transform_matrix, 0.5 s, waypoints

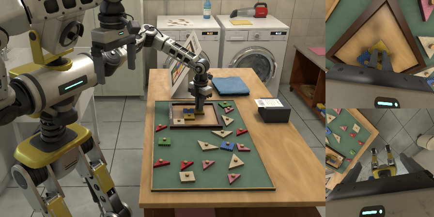R 340 -33 438, 0 0 -100, 0 -100 0, 110. L 283 569 42, 0 1 -100, 96 -29 0, 12. Base. Camera 876 -600 743, -50 72 -48, 83 56 -1
right matrix: 1.000 -0.001 0.001 0.340 -0.001 -1.000 0.002 -0.033 0.001 -0.002 -1.000 0.438; gripper: 0.110
left matrix: 0.287 0.958 -0.003 0.283 0.958 -0.287 0.006 0.569 0.005 -0.005 -1.000 0.042; gripper: 0.012
base: 0.000 0.000 0.000

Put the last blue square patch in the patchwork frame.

right matrix: 1.000 -0.001 0.001 0.340 -0.001 -1.000 0.002 -0.033 0.001 -0.002 -1.000 0.437
left matrix: 0.286 0.958 -0.010 0.283 0.958 -0.286 0.006 0.569 0.003 -0.011 -1.000 0.048; gripper: 0.025
base: -0.001 0.000 0.000
